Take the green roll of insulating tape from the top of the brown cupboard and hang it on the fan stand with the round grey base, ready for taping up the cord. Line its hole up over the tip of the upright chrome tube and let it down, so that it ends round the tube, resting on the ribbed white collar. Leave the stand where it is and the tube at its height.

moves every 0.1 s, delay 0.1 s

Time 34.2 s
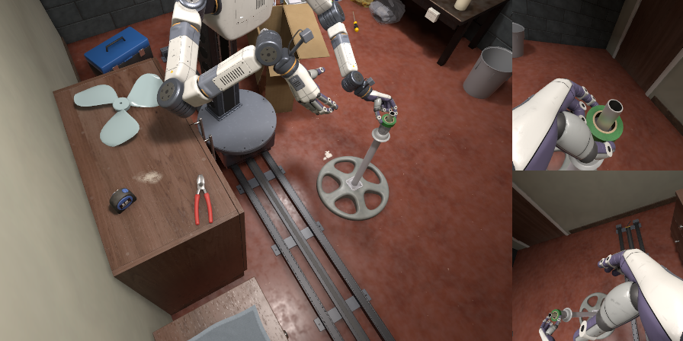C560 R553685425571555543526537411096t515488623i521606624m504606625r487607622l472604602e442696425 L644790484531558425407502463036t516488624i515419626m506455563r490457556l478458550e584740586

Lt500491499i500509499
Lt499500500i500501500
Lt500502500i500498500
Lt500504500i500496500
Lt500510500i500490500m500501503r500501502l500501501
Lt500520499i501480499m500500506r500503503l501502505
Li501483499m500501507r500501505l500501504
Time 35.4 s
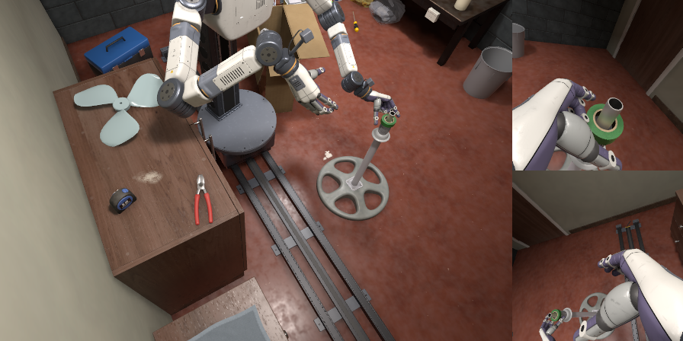C560 R553685425571555543526537411096t515488623i521606624m504606625r487607622l472604602e442696425 L644791484531558425407502463069t515511623i515398625m506456574r490458564l479461559e584740586

Ll500500501
Lr500501501
hold
L500500501r500501501
L498499505
L494496513e494504516
L490491523e493504528
L487485531499500501500
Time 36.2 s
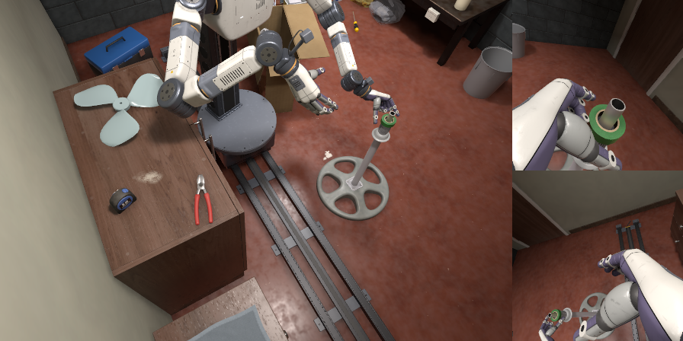C560 R553685425571555543526537411096t515488623i521606624m504606625r487607622l472604602e442697425 L642790487531558425407501463069t515511623i515398625m506456574r490460566l479461560e583741592

L486478537
L484472541
L484468541500499500500e505478546
L484467536e506475541
L488470529
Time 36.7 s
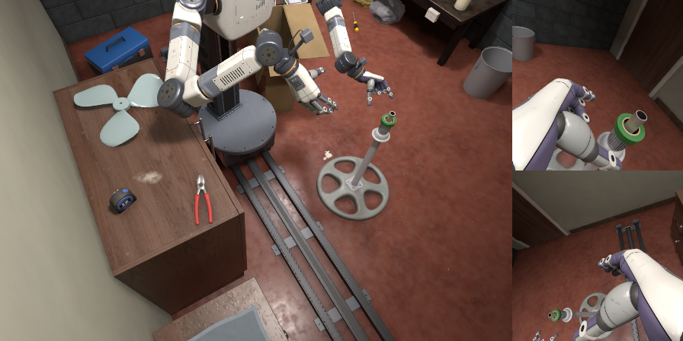C560 R553685425571555543526537411096t515488623i521606624m504606625r487607622l472604602e442696425 L635777506531558425408501462069t515511623i515398625m506456574r490460566l479461560e584733614

L491475522
L495483514499500501500
L497491507
hold
hold
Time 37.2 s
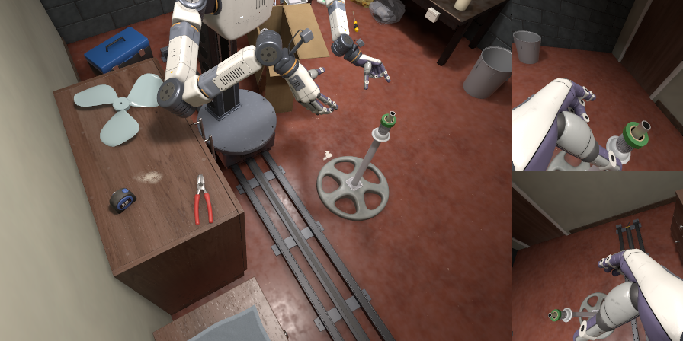C560 R553685425571555543526537411096t515488623i521606624m504606625r487607622l472604602e442696425 L631768514531557424408499462069t515511623i515398625m506456574r490460566l479461560e585727621

hold
hold
hold
hold
hold
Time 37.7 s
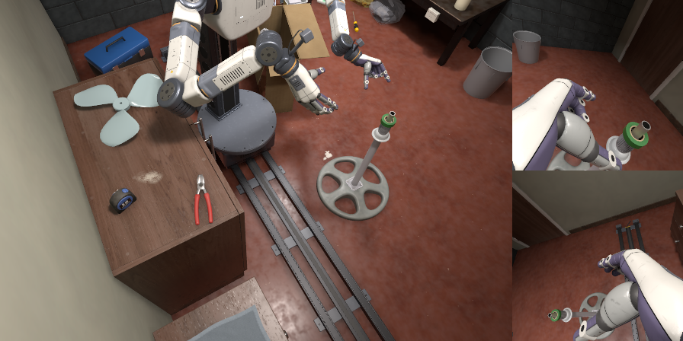C560 R553685425571555543526537411096t515488623i521606624m504606625r487607622l472604602e442696425 L632768514531557424408499462069t515511623i515398625m506456574r490460566l479461560e585727621

hold
hold
hold
hold
hold
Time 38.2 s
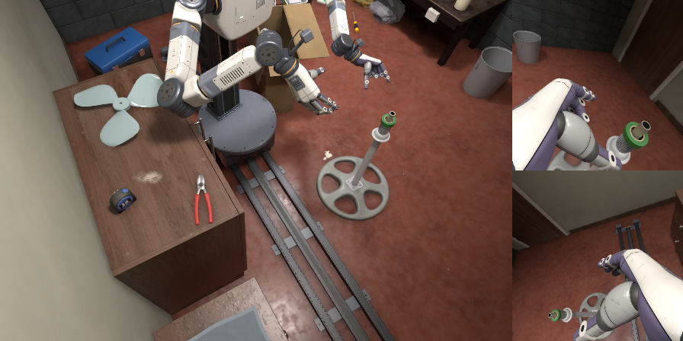C560 R553685425571555543526537411096t515488623i521606624m504606625r487607622l472604602e442696425 L632768514531557424408499462069t515511623i515398625m506456574r490460566l479461560e585727621

done
